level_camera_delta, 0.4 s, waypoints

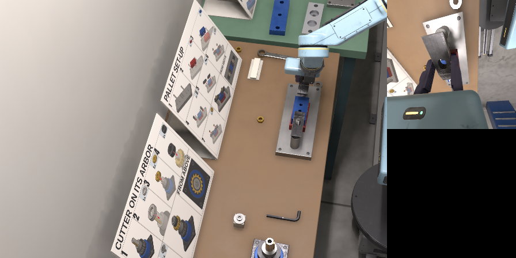R 255 1485 1247, 5 98 20, 97 0 -23, 31. Base. Camera 1617, -6 81 59, 100 7 0

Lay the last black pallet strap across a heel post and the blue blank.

R499504499499500501469 B500500500
